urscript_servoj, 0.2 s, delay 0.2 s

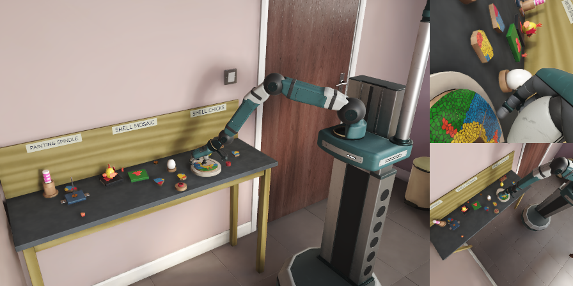R joints 51 69 80 -19 -40, 498 -553 31, -10 -49 -87, 94 -34 9, 26, tips 15 18 125, 15 74 126, 6 43 69. Torso joints 719. Base. Camera 1323 921 924, -49 -77 -42, -84 54 0
servoj([0.8870, 1.1981, 1.3897, -0.3269, -0.6936])
rq_move(186)
set_thumb([0.015, 0.018, 0.125])
set_index([0.015, 0.074, 0.126])
set_middle([0.006, 0.043, 0.069])
set_torso([0.719])
set_base([0.000, 0.000, 0.0000])

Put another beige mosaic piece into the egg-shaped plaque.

servoj([0.8924, 1.1488, 1.4335, -0.3182, -0.7038])
rq_move(189)
set_thumb([0.015, 0.019, 0.125])
set_middle([0.006, 0.044, 0.071])
